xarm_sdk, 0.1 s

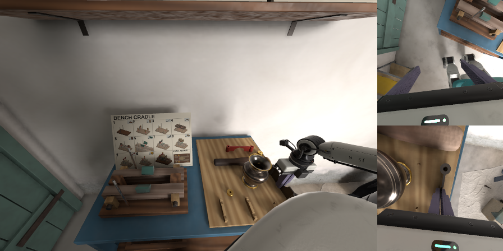R 179 -590 27, 0 0 -100, -49 -87 0, 5. L 300 230 348, 0 0 -100, 0 -100 0, 128. Base. Head -33 35. Camera 144 -48 600, 69 -45 -58, -54 -84 0
right.set_servo_cartesian([179.3, -589.9, 26.7, 180.0, 0.0, -29.3])
right.set_gripper_position(32)
left.set_servo_cartesian([299.6, 230.0, 347.6, 180.0, 0.0, 0.1])
left.set_gripper_position(850)
base.move(0.0, 0.0, 0.0)
head.move(-33.0, 35.2)

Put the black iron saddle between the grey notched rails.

right.set_servo_cartesian([179.3, -589.8, 41.7, 180.0, 0.0, -29.2])
right.set_gripper_position(0)
